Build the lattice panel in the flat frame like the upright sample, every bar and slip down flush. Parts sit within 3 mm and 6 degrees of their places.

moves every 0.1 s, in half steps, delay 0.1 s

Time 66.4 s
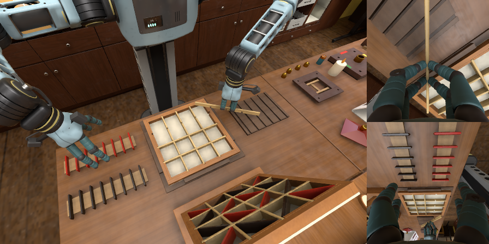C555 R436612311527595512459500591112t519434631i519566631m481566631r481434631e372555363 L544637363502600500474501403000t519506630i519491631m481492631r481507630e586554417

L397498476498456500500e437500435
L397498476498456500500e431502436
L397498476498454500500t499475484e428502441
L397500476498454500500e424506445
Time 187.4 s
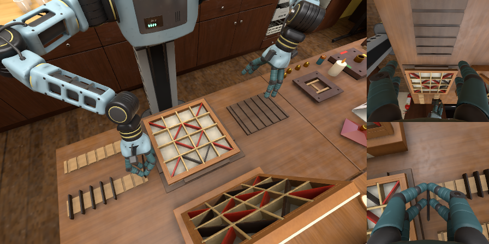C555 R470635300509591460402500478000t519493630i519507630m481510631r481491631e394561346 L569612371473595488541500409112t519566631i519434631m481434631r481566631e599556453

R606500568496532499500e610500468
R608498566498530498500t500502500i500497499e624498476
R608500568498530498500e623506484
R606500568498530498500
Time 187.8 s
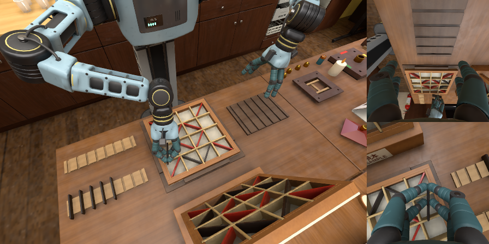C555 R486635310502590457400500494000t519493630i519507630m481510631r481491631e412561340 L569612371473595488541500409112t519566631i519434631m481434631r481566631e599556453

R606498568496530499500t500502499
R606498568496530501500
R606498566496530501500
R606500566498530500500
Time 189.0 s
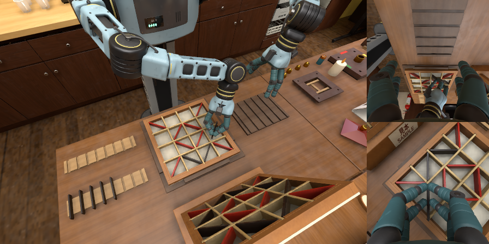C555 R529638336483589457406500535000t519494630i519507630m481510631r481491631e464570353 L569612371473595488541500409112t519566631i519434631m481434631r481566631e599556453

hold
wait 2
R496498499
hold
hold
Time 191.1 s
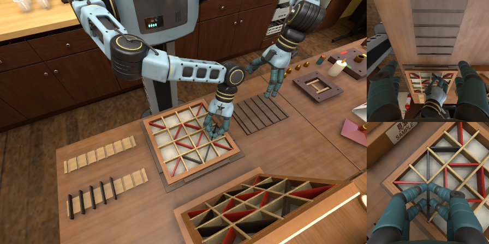C555 R529641336484589457406500535000t519494630i519507630m481510631r481491631e464571353 L569612371473595488541500409112t519566631i519434631m481434631r481566631e599556453

R499508504
R498512500506500497500
R498512498506500497500
R496512499508500497500
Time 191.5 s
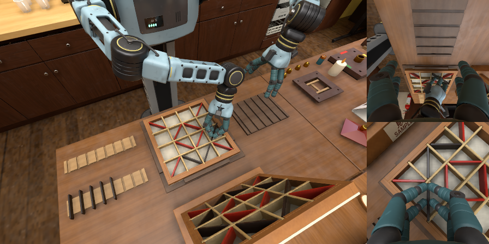C555 R529642336484589458406500535000t519494630i519507630m481510631r481491631e464572353 L569612371473595488541500409112t519566631i519434631m481434631r481566631e599556453

R496512499506500497500
R496512499506500497500
R496512499506500497500
hold
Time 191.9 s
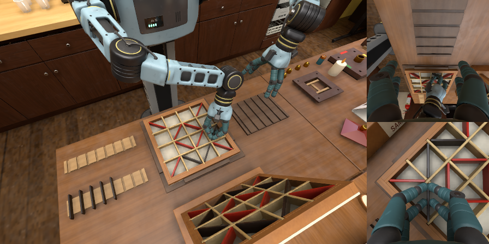C555 R529645336486591462406500535000t519494630i519507630m481510631r481491631e463573353 L569612371473595488541500409112t519566631i519434631m481434631r481566631e599556453

hold
hold
hold
Rt500500499i500498499m500497499r500503499
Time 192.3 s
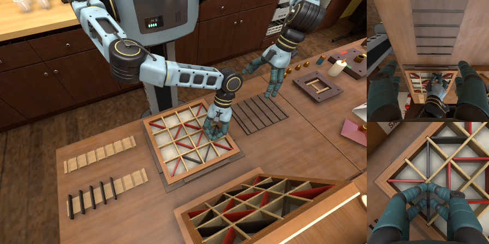C555 R529646336487592463406500535000t519494630i519507630m481510631r481491631e462574352 L569612371473595488542500409112t519566631i519434631m481434631r481566631e599556453

R498496500t500496501i500503500m500501500r500499500
R498484500t500492501i500507501m500504500r500494500
R496470499t500492501i500508501m500505500r500494500
R480456491500496500500m500505500r500494500
R460452480500490500500i500504500m500503500r500497500
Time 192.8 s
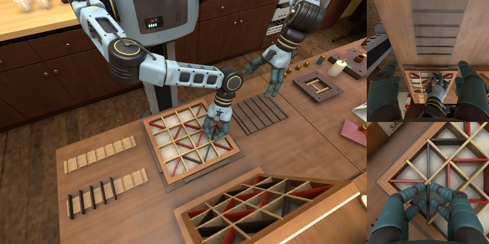C555 R529644336487592463406500535009t519487631i519512631m481513631r481487631e462573352 L569612371473595488541500409112t519566631i519434631m481434631r481566631e599556453

R429462461500482500500
R402478445500476500500
R384492435502472500500
R380496432502472502500
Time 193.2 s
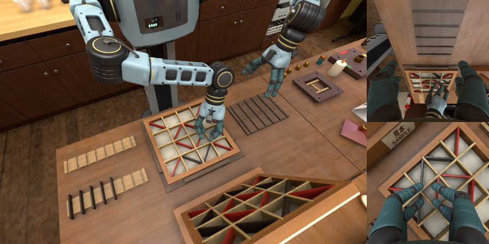C555 R519637330490592462404501526015t519484631i519515631m481516631r481485631e450568345 L569612371473595488541500409112t519566631i519434631m481434631r481566631e599556453

R380498432500470502500
R380500432500470502500
R380500432500470500500
R380500432500470500500
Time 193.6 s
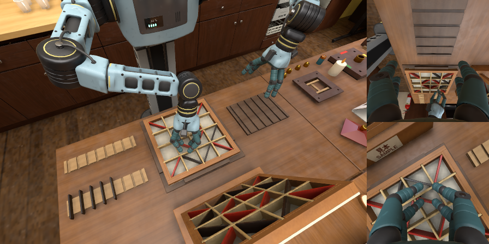C555 R499637318497592461400500509015t519484631i519516631m481516631r481484631e427565340 L569612371473595488541500409112t519566631i519434631m481434631r481566631e599556454

R380498432500470500500e377488518
R380498432500470502500e384488524
R380500434500470502500e394492531
R380500434500472500500e401496538 Le499502496
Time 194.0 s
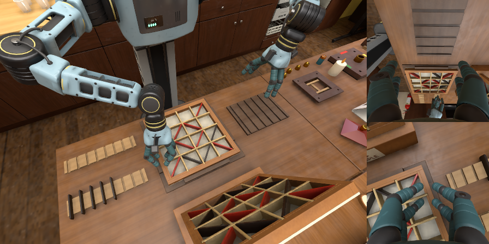C555 R479637306504592462400501491015t519484631i519516631m481516631r481484631e405563342 L569612371473595488541500409112t519566631i519434631m481434631r481566631e599556454

R382498432498470500500
R382498432498470500500
R382502432498470500500
R386508435500472500500
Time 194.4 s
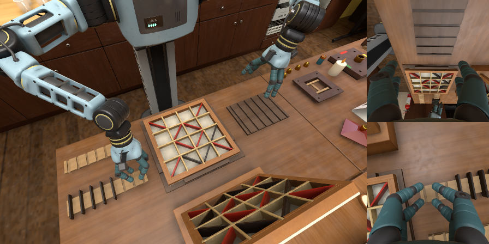C555 R461637296510592463403500475015t519484631i519516631m481516631r481484631e388563349 L569612371473595488541500409112t519566631i519434631m481434631r481566631e599556454

R411520449500478500500
R440530467498484502500
R469526485
hold
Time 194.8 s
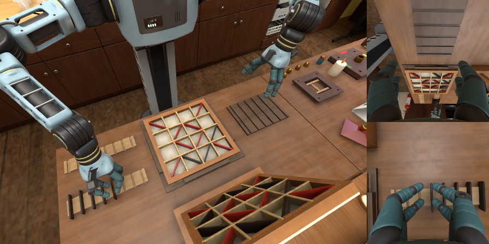C555 R443640285516592465408501460015t519484631i519516631m481516631r481484631e381564354 L569612371473595488542500409112t519566631i519434631m481434631r481566631e599556454

hold
R500500502500500500500
hold
hold
hold
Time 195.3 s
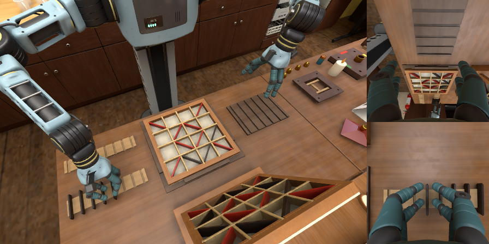C555 R441642284516592465409500458015t519484631i519516631m481516631r481484631e381565354 L569612371473595488541500409112t519566631i519434631m481434631r481566631e599556453

hold
hold
hold
hold
R501498504
hold
R501498504
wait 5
R500512502
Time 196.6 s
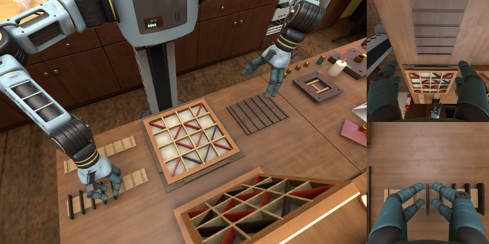C555 R441642284516592465409500458015t519484631i519516631m481516631r481484631e381565354 L569612371473595488541500409112t519566631i519434631m481434631r481566631e599556453

R500524502
R500530502
R500524502
R498514502
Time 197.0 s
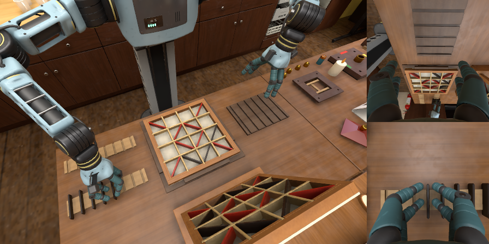C555 R442646284516592465409500458015t519484631i519516631m481516631r481484631e382566354 L569612371473595488541500409112t519566631i519434631m481434631r481566631e599556453

R498506502
hold
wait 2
Rt500505500i500495500m500495500r500504500
hold
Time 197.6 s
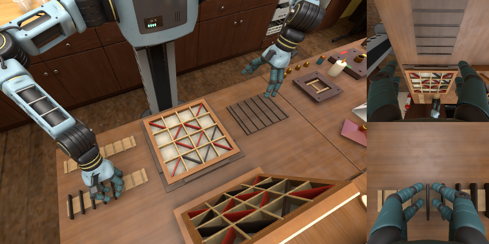C555 R441647284516592465409500458015t519484631i519516631m481516631r481484631e382566353 L569612371473595488541500409112t519566631i519434631m481434631r481566631e599556454

Rt500505500i500495500m500495500r500504500
Rt500505500i500495500m500495500r500505500
Rt500505500i500495500m500495500
Rt500505500i500495500m500495500r500505500
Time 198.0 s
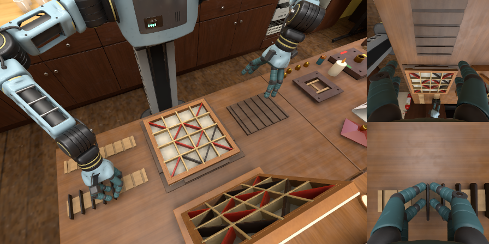C555 R441647284516592465409500458004t519490631i519510631m481511631r481489631e382566353 L569612371473595488541500409112t519566631i519434631m481434631r481566631e599556453

Rt500502500i500497500m500499500r500501500
Rt500506497i500490495m500489495r500511495
R500490502t500515490i500477485m500475485r500525485
R500474502t500518489i500473482m500471482r500529482
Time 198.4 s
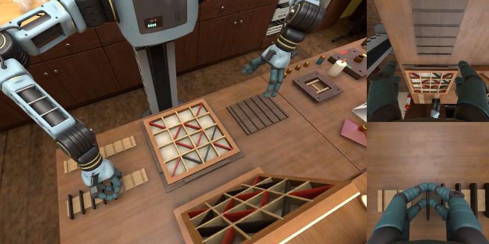C555 R441647284516592465409500458000t519494631i519507631m481509632r481490631e382566353 L569612371473595488541500409112t519566631i519434631m481434631r481566631e599556453

R505452507500498498500t500511494i500482490m500480489r500519490
R514438514500494498500t500503498i500493496m500490495r500510495
R537440529498484498500t500499500i500500499m500496498r500503498e494482503
R564456545498470498500t500499500i500500499e503486495
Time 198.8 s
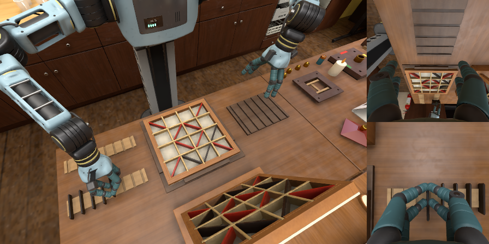C555 R443639285517592465410500456000t519494630i519506630m481508631r481491631e380565355 L569612371473595488541500409112t519566631i519434631m481434631r481566631e599556453

R584476559498460498500i500500499e509490491
R594490568498454498500e516498487
R596496570495454497500t500505497i500492496m500489495r500512495e520498485
R596498572495454497500t500515491i500477486m500474484r500526485e527500481
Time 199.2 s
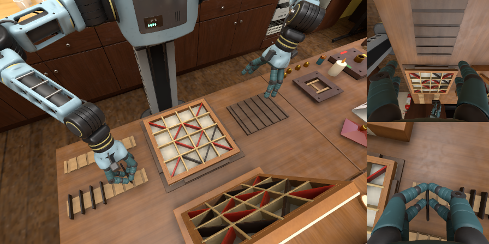C555 R457635295526591468422500437000t519493630i519507630m481509631r481490630e381563354 L569612371473595488541500409112t519566631i519434631m481434631r481566631e599556453

R596498570497454496500t500518489i500473482m500470480r500531481e533500479
R596498570497454496500t500511495i500483490m500478488r500522489e539498476
R596500570499454494500t500503498i500492496m500487494r500512494e544500473
R596500570499454494500t500497501i500502501m500496499r500503499e548502472
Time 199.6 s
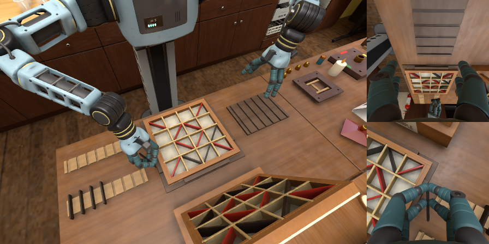C555 R474635307535590474442499419000t519495629i519505629m481508630r481492630e386563350 L569612371473595488541500409112t519566631i519434631m481434631r481566631e599556453

R585508563499458494500t500497501e547504474
R567516550499468496500
R542518532499478496500t500504498i500494497m500489495r500511495
R519512517t500515492i500478486m500474484r500526485
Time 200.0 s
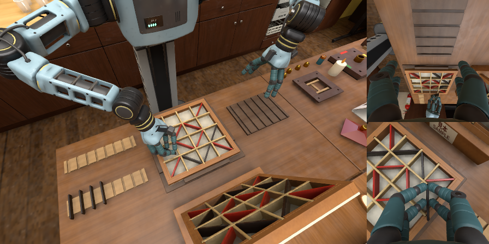C555 R488637317542589483462500407000t519492630i519507630m481509631r481490631e394563346 L569612371473595488541500409112t519566631i519434631m481434631r481566631e599556453

Rt500523485i500467474m500462471r500538472
Rt500518489i500474481m500468478r500532478
Rt500511494i500483489m500476486r500524486
Rt500504498i500492495m500484492r500515492
Rt500497501i500502500m500494497r500506497
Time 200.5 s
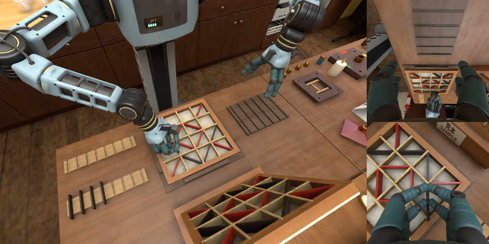C555 R490638318544589484465500406000t519495628i519505628m481508630r481492630e396564345 L569612371473595488541500409112t519566631i519434631m481434631r481566631e599556454

Rt500496502i500504502m500496499r500503499
R498500500i500504501
Rt500502499i500496498m500489495r500511496
R498500500t500514492i500479487m500474484r500526485
Rt500524485i500467475m500463471r500538472
Rt500520488i500472479m500465474r500535474
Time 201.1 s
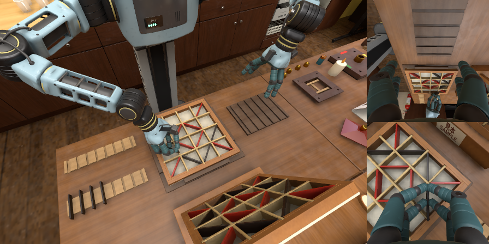C555 R490638318544589484465500406000t519494628i519504627m481508631r481492630e396564345 L569612371473595488541500409112t519566631i519434631m481434631r481566631e599556454

Rt500513492i500481487m500472482r500528482
Rt500506496i500489493m500480489r500520489
Rt500501500i500498499m500489495r500511495
Rt500495503i500506503m500496499r500503499
Rt500496502
hold
Rt500510495i500486492m500479489r500521489
Rt500521487i500470479m500466476r500534477
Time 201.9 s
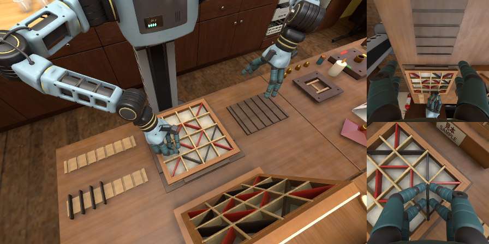C555 R490638318544589484465500406004t519490630i519509629m481509631r481490631e396564345 L569612371473595488541500409112t519566631i519434631m481434631r481566631e599556454

Rt500524484i500467473m500462469r500538470
Rt500518489i500474480m500466474r500534475
Rt500512494i500482488m500473483r500527483
Rt500506498i500490495m500481490r500519490
Rt500499501i500499500m500490496r500510496
Rt500495502i500506502m500497498r500503498
Ri500506502m500496498r500504498
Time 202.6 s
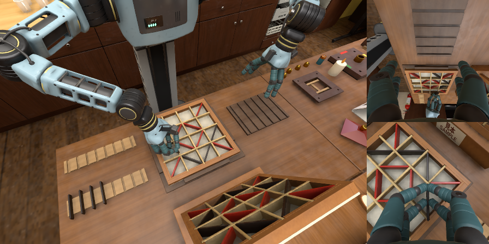C555 R490638318544589484465500406000t519493628i519505627m481508631r481491631e396564345 L569612371473595488541500409112t519566631i519434631m481434631r481566631e599556454

hold
Rt500511495i500486492m500479489r500521489
Rt500522488i500470480m500466477r500533477
Rt500524485i500466475m500462470r500538471
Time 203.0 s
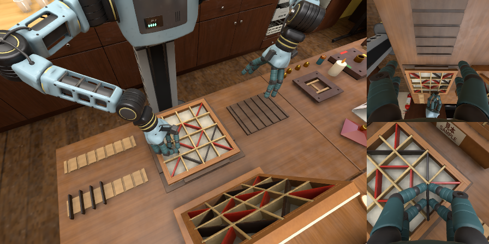C555 R490638318544589484465500406000t519494628i519505627m481508631r481491630e396564345 L569612371473595488541500409112t519566631i519434631m481434631r481566631e599556454

Rt500518489i500474482m500466475r500534476
Rt500511494i500483489m500474483r500526484
Rt500505497i500491495m500482490r500518490
Rt500499501i500501500m500491496r500509496
Rt500495503i500506503m500497499r500503499
Rt500496502
hold
Rt500511494i500485492m500479489r500521489
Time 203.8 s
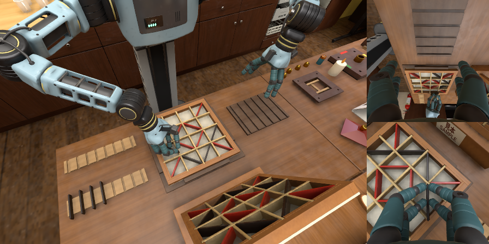C555 R490638318544589484465500406003t519490630i519509629m481509631r481490631e396564345 L569612371473595488541500409112t519566631i519434631m481434631r481566631e599556454

Rt500522487i500470479m500466476r500534477
Rt500524484i500467474m500462469r500538470
Rt500520488i500472479m500464472r500536473
Rt500514492i500480486m500471480r500529481
Rt500507497i500488493m500479488r500521488
Rt500501500i500497498m500487494r500513494
Rt500495503i500506503m500497499r500503499
Rt500495502
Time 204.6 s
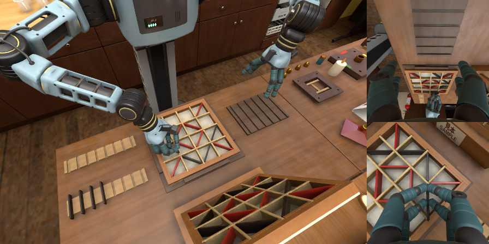C555 R490638318544589484465500406000t519493628i519505626m481508631r481492630e396564345 L569612371473595488541500409112t519566631i519434631m481434631r481566631e599556454

hold
R498500500t500507497i500490495m500484492r500516492
R498504500t500519489i500474483m500470480r500530481
R498508500498502502500t500525484i500466474m500461470r500538471
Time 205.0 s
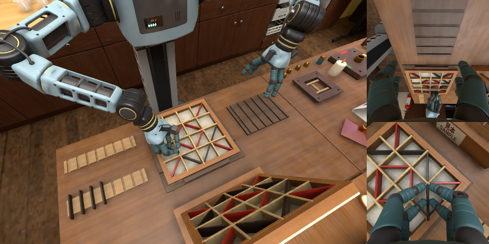C555 R490638318544589484465500406002t519490629i519508628m481509631r481491631e396564345 L569612371473595488541500409112t519566631i519434631m481434631r481566631e599556454

R498512500t500519488i500474480m500465474r500534475
R498514500t500512493i500482488m500473482r500527483
R498512502t500506497i500491495m500481490r500519490
R494508503t500500501i500499500m500490496r500510496
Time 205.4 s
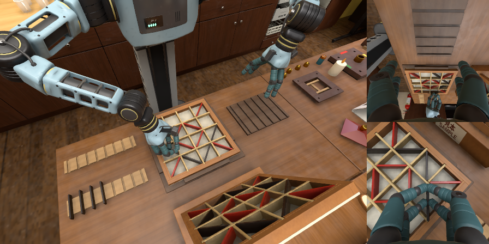C555 R490640318543589483464499407000t519494627i519504626m481508630r481492630e396565345 L569612371473595488541500409112t519566631i519434631m481434631r481566631e599556454

R492506503t500495503i500506503m500496499r500503499
R494506503500500502500t500496502
R498510502503500504500
R500512502503500506500t500511494i500486492m500479488r500521489
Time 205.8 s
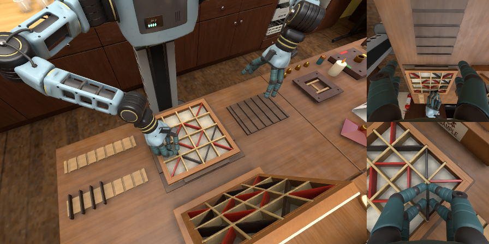C555 R489641318542589483464499407002t519490630i519508628m481509631r481490631e396565345 L569612371473595488541500409112t519566631i519434631m481434631r481566631e599556454

R500514500503500508500t500522487i500471480m500466476r500534477
R500514500503500508500t500524484i500467474m500462469r500538470
R500514502503500508500t500518489i500474481m500466475r500535475
R500512502501500506500t500512494i500482489m500473483r500527483
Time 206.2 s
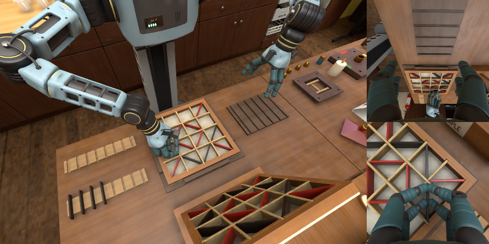C555 R489644318539591485464500407000t519494627i519504626m481507630r481492630e399566344 L569612371473595488542500409112t519566631i519434631m481434631r481566631e599556454

R500510502501500506500t500506498i500490495m500481490r500519490
Rt500499501i500499500m500490496r500510496
R498500502500500500500t500495503i500506503m500497499r500503499
R498498500i500506502
